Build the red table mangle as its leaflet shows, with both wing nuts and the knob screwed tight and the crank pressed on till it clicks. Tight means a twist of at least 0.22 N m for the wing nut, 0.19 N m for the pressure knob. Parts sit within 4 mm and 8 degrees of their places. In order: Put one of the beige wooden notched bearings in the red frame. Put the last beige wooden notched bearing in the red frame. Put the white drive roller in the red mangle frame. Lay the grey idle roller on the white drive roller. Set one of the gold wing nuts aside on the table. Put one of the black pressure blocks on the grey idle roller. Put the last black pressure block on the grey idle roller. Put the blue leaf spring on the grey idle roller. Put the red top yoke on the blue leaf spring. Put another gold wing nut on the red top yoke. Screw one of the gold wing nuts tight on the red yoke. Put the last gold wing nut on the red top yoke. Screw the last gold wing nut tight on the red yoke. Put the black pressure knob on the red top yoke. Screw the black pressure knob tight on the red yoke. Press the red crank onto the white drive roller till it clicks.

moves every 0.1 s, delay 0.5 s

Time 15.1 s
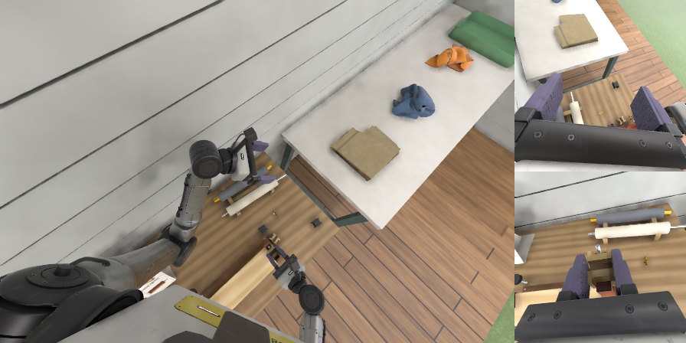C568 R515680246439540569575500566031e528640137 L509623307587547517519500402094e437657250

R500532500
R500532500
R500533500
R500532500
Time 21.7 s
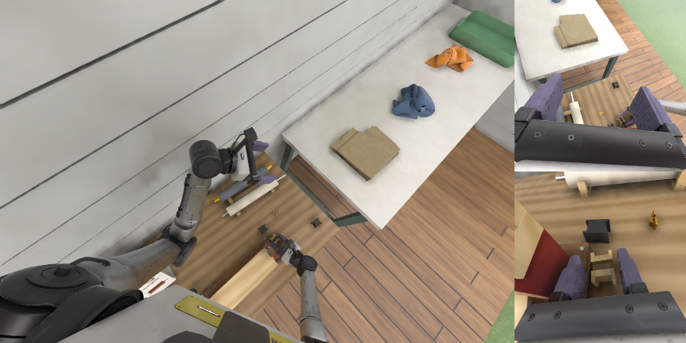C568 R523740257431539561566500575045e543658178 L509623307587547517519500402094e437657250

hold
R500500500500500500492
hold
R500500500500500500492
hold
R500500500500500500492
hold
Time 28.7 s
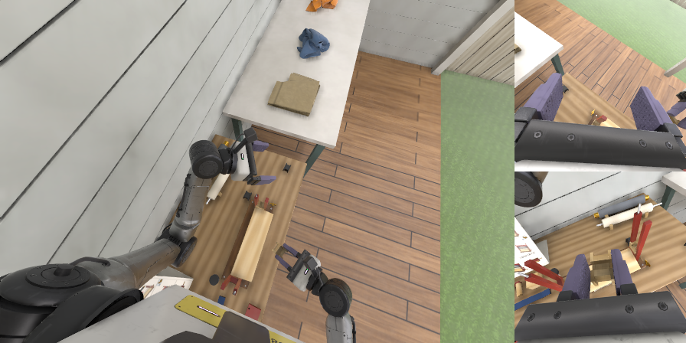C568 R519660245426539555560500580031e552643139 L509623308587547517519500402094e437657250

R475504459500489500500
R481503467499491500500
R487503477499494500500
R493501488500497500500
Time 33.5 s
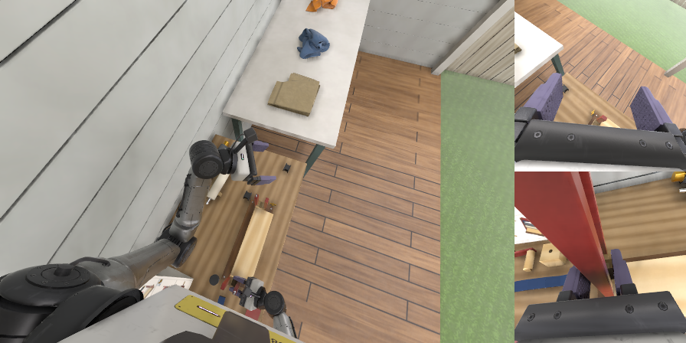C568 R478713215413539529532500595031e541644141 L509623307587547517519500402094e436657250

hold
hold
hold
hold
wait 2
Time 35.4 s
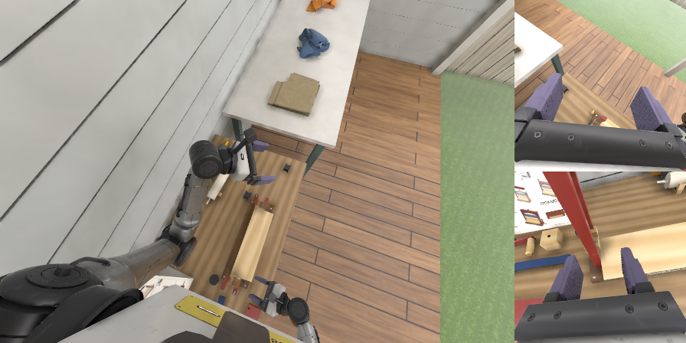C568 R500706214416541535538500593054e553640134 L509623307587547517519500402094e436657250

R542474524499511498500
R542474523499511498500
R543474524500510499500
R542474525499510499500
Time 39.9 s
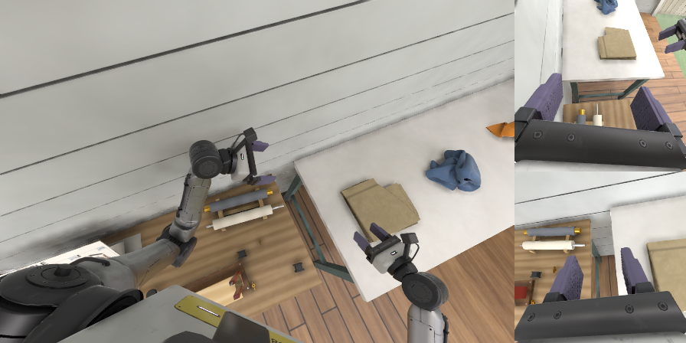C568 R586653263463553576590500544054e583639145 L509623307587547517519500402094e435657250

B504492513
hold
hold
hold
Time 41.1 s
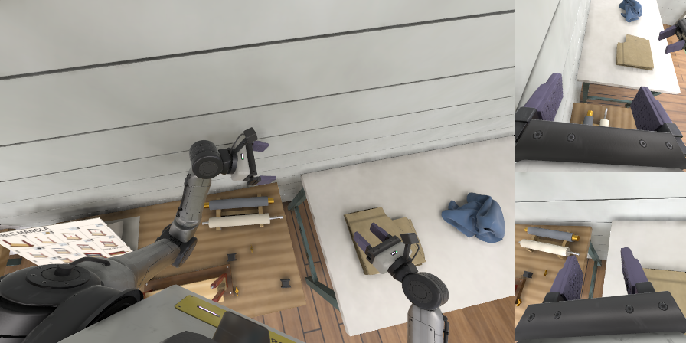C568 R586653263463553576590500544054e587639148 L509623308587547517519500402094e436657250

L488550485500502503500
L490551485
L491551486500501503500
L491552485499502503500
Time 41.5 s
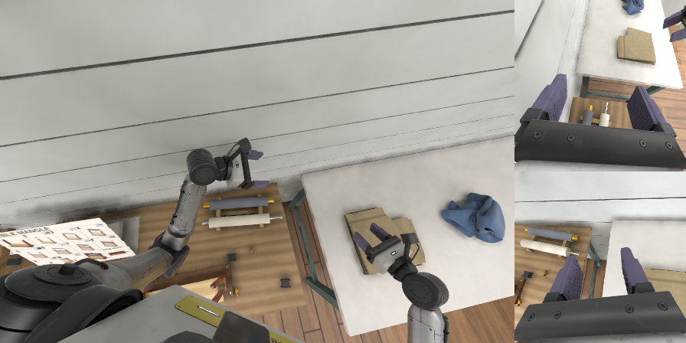C568 R586653263463553576590500544054e587639148 L504633305586549516519500402079e431658243

L492551485499502503500
L492551485500502503500
L491551485500501503500
L490551485499501503500
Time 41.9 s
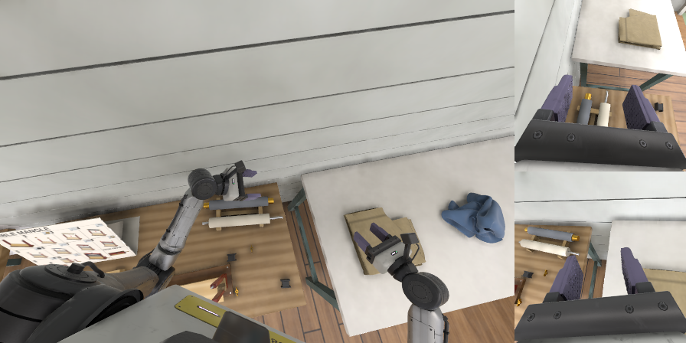C568 R586653263463553576590500544054e587639148 L499654298584552515517500401070e422658227

L491551486499502503500
L491551486500502503500
L491551486500502503500
L491550485500501503500
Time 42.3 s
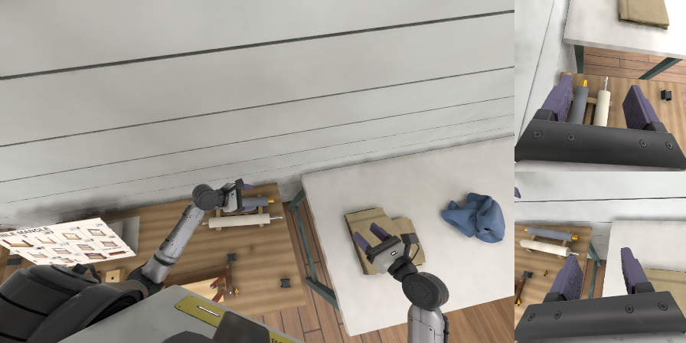C568 R586653263463553576590500544054e587639149 L495676292582555512514500401070e416656217

L492546487500501503500
L494536489500501502500
L495525493
L497513496500501501500
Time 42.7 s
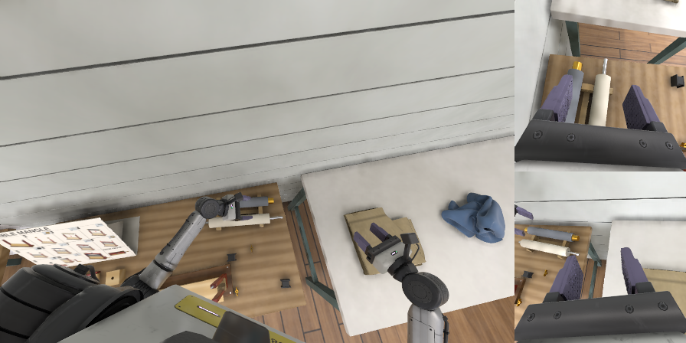C568 R586653263463553576590500544054e587639148 L492697286580559509511500401070e414655213

L499505499
hold
hold
L498504500499500504500
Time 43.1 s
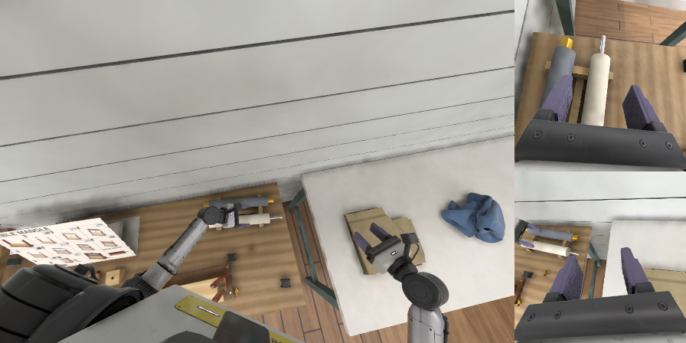C568 R586653263463553576590500544054e587639148 L489715281579561508510500400070e414655212

L495510499499500509500
L492516499499500513500
L490520499499500516500
L489522499499500518500
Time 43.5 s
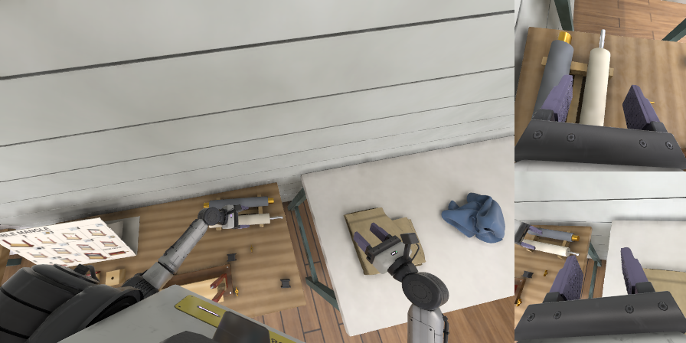C568 R586653263463553576590500544054e587639148 L488717280579562507509500400070e414655213

L489522499499500518500
L490519500499500516500
L492516500499500514500
L494516500499500509500
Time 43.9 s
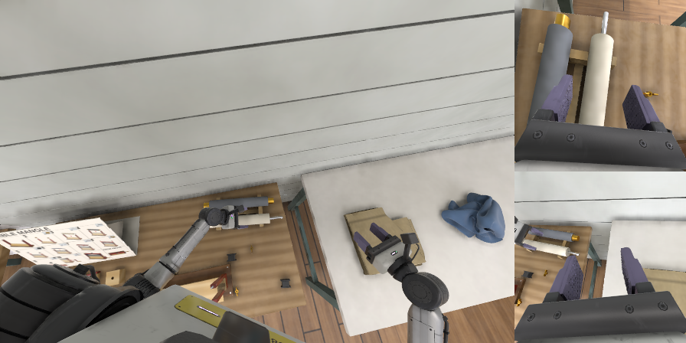C568 R586653263463553576590500544054e587639148 L486722280569572506509500400070e415655213

L497517499
L498519500
L499519500
L500518500
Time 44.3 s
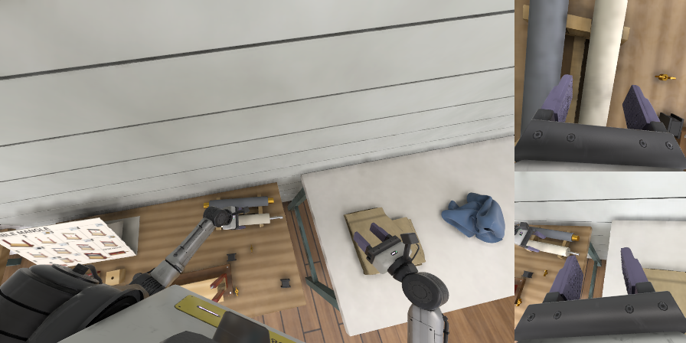C568 R586653263463553576590500544054e587639148 L481731279550587505509500400070e419656214

L500516500
L500510500
L500504499
hold
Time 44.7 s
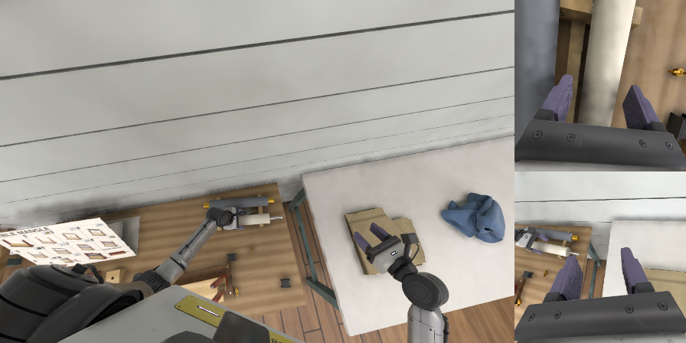C568 R586653263463553576590500544054e587639148 L480738279545589504509500400070e422657216

hold
L500500501500500501460
L500500501500500501460
L500500500500500500460
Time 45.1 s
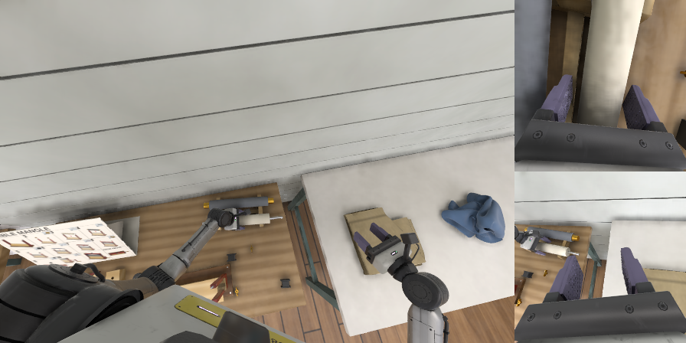C568 R586653263463553576590500544054e587639148 L480744279545589504509500400070e424658219

hold
L499500500500500500460
L500500500500500500460
L500500501500500500490
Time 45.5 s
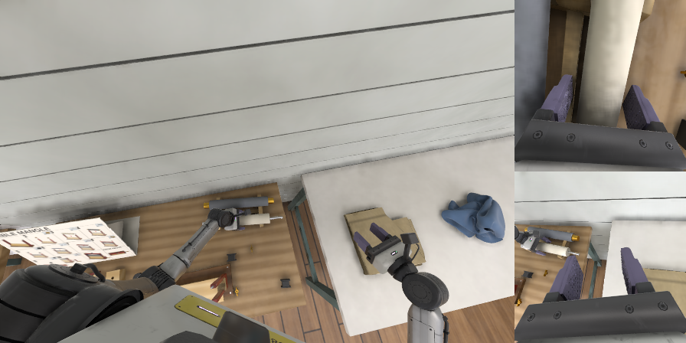C568 R586653263463553576590500544054e587639148 L480744279545589504509500400070e424658219

L500500501500500500490
L500500501500500500490
hold
hold
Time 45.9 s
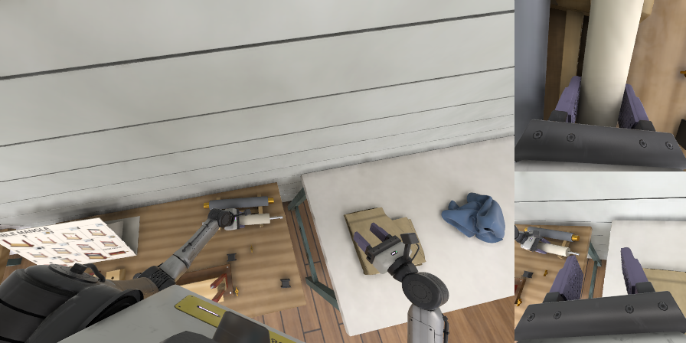C568 R586653263463553576590500544054e587639149 L480744279545589504509500400050e424658219

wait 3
L500491500
L500483501e492498493
L500474501e490497491
L500469501e490496490
L500471501e492497491
L500479501e494498493
L500488501e497499497
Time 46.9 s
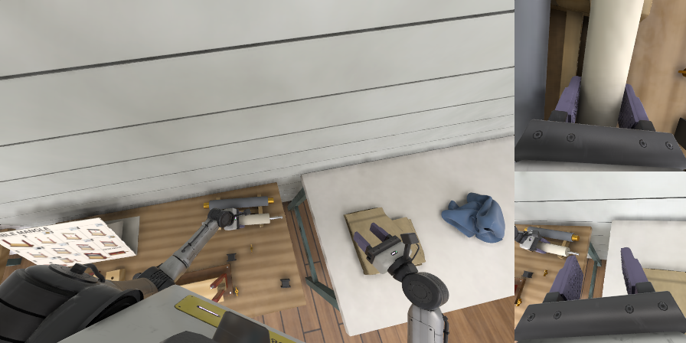C568 R586653263463553576590500544054e587639149 L480742279544590503509500400050e424658219

Le499499499
hold
hold
L500497501
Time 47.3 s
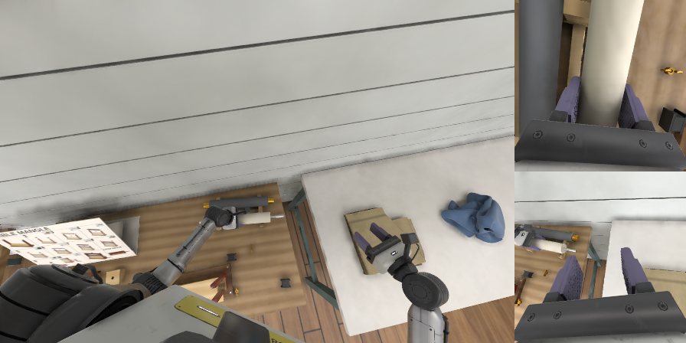C568 R586653263463553576590500544054e587639149 L480732279544590504509500400050e420657215

R500496500e500496500 L500493501e498496498
R500488500e500489500 L500486501e498488498
R500480501e501481500 L499478500e498481498
R500475501e501478500 L499472500e498477497
R500474500e501477500 L499472500e498477497
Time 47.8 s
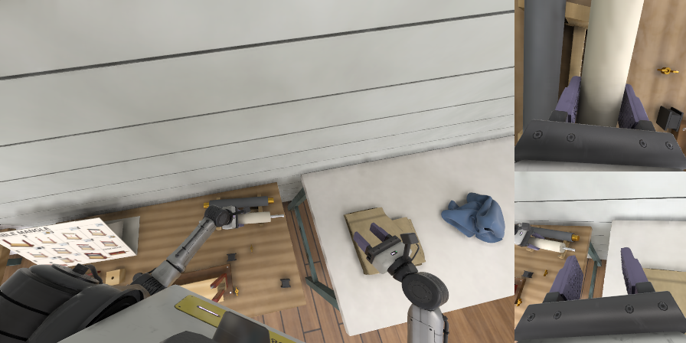C568 R586653263463553576590500544054e587639149 L480730279545589504509500400050e420656214

R500476500e501478500 L500474501e498478498
R500479500e500479500 L500476501e498479499
R500479501e500480500 L500477501e498479499
R500480501e500479500 L499478500e499479499
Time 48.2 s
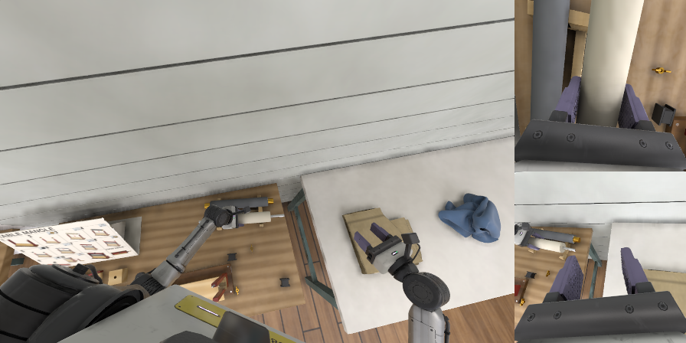C568 R586652263463553576590500544054e587640149 L480729279545589504509500400050e419658214

R500480500e500479500 L499477500e499478499
R500481500e499479500 L500479501e499478499
R500486500e497481500 L500484501e500480501
Re498489500 Le501489501
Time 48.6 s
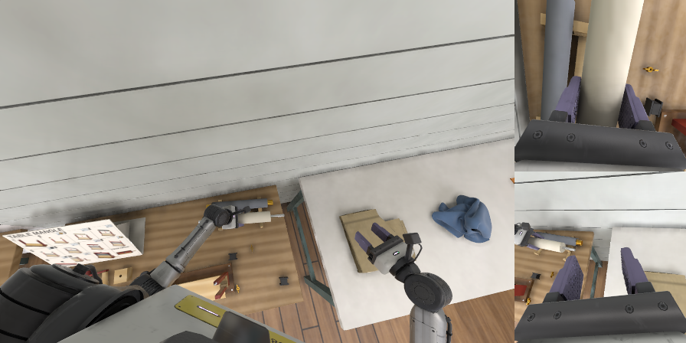C568 R586651263463553576590500544054e587640149 L480728279545589504509500400050e419657213

hold
hold
hold
hold
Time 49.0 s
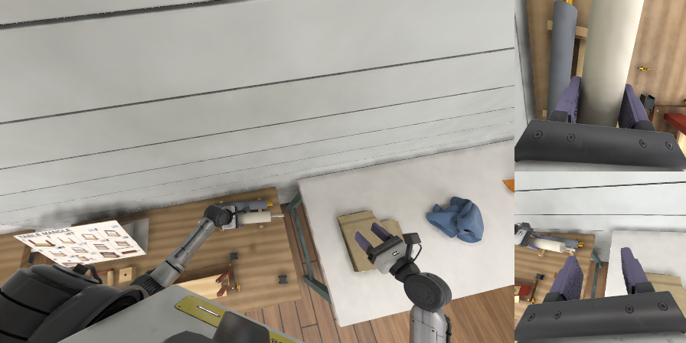C568 R586652263463553576590500544054e587640149 L480729279545589504509500400050e419657214

B500501501
B497505508
B493511521
B489519537
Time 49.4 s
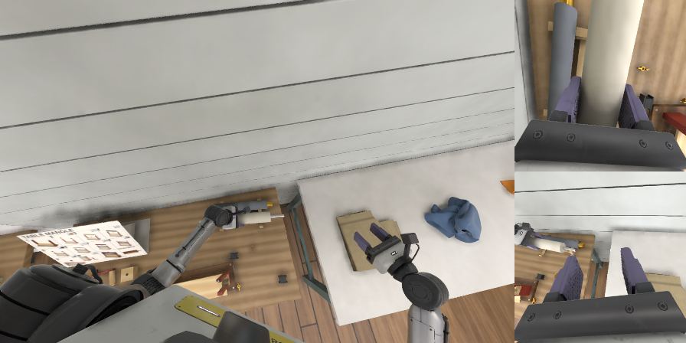C568 R586653263463553576590500544054e587639148 L480730279545589504509500400050e420656214

B485527550
R498500501 B482534561
B481539569
B482543574
B484545575
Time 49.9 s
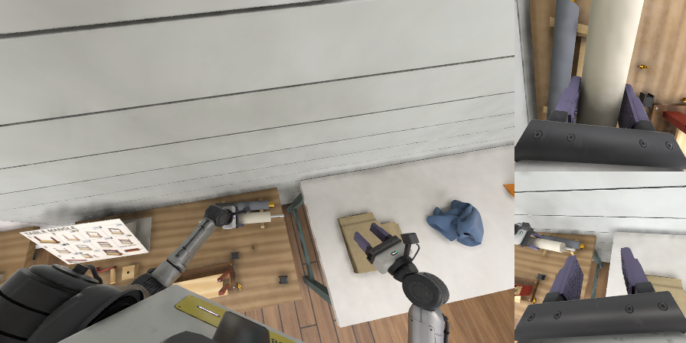C568 R586653263463553576590500544054e587639149 L481730279545589504509500400050e420656214

B486545574
B489542570
B493538562
B496532552
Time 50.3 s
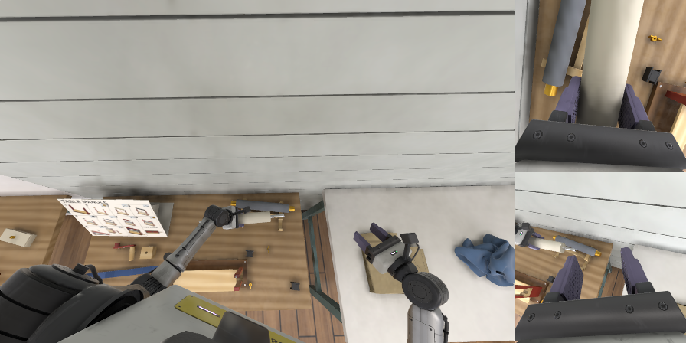C568 R586653263463553576590500544054e587639149 L480730279545589504509500400050e420656214

L501497501 B498524539
B499515525
B500506511
hold
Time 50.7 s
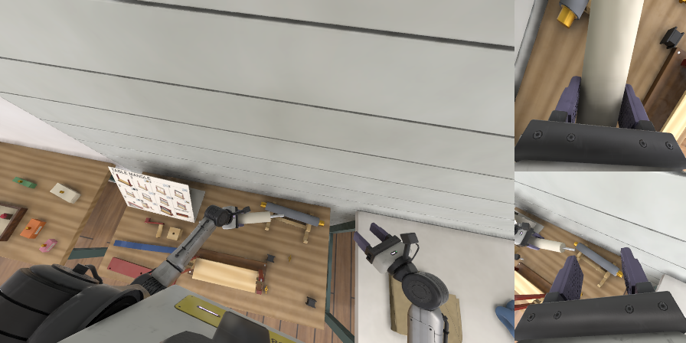C568 R585653263463553576590501544054e587639149 L480730279545589504509500400050e420656214

hold
hold
hold
hold
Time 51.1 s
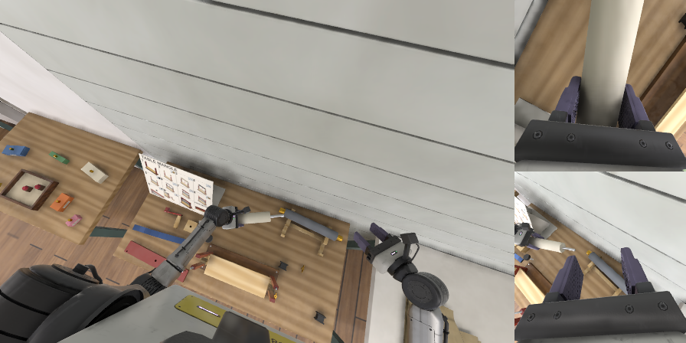C568 R585653263463553576590501543054e587639148 L480730279545589504509500400050e420656214

hold
L504491493500502500500
L508484484500504500500
L515477473500507499500
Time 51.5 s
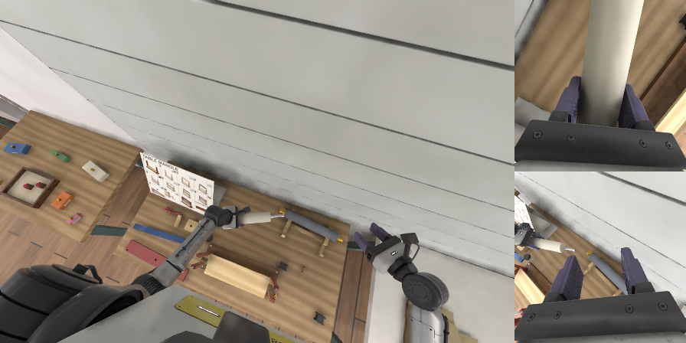C568 R586653263463553576590500544054e587639149 L480730279545589504509500400050e420656214

L519473468500509499500
L521470465500510500500
L521469463500510500500
L522469462500510499500
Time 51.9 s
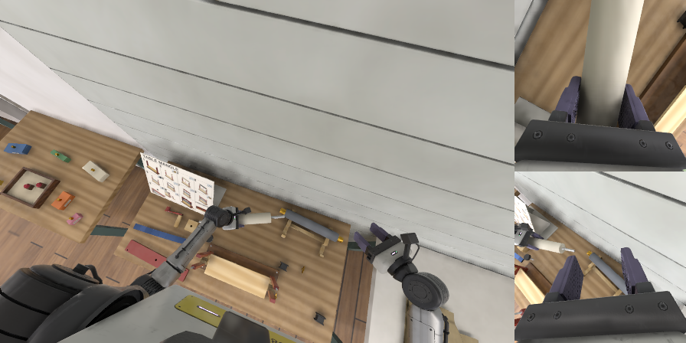C568 R586653263463553576590500544054e587639148 L482727276544590502506500400050e419656212

L522469463500509499500e501494482
L523469464500509499500
L522469463499510499500
L521470463499510499500
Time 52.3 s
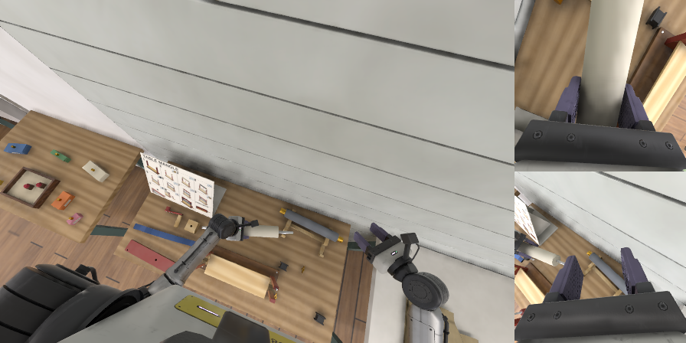C568 R586653263463553576590500544054e587639148 L489717264544590497494500400050e419654205

L520472467500509499500
L516478474500507499500
L511484482500505500500
L505490491
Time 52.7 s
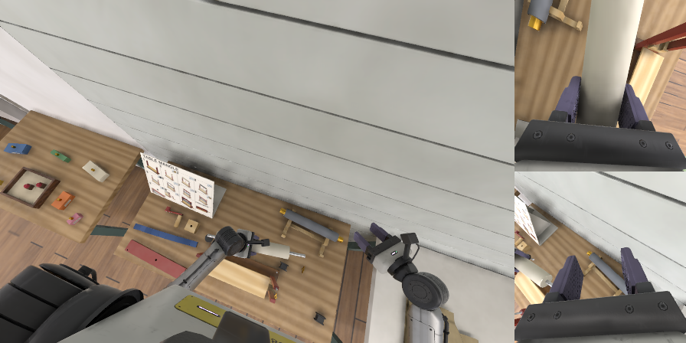C568 R586653263463553576590500544054e587639148 L499705248544590491480500402050e420652197

hold
hold
hold
hold
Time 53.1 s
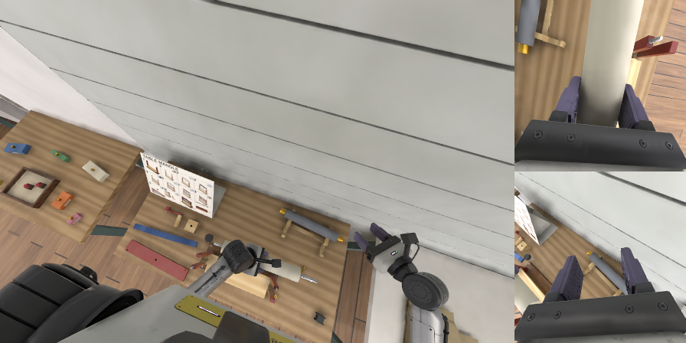C568 R586653263463553576590500544054e587639149 L506696236543589486468500405050e423650191

hold
L500498501
hold
L501498500
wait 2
L489498495
L477499489e475492493
